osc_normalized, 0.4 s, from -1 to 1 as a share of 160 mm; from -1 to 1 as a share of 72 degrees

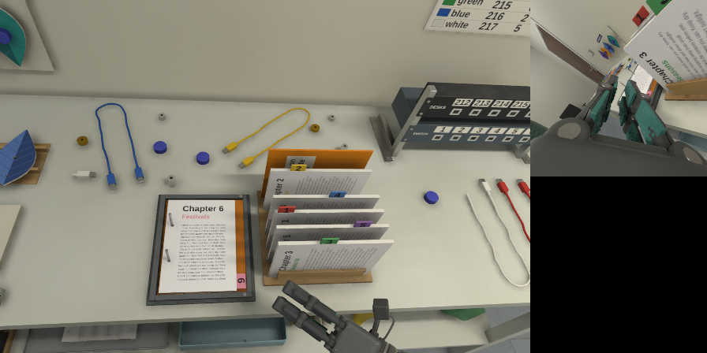R 528 -34 925, -2 100 -8, 40 -6 -91, 15. Camera 306 -67 1522, 53 29 -80, 60 -79 11

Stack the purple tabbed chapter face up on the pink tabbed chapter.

[0.171, -0.195, 0.257, -0.011, -0.176, 0.149, 0.73]
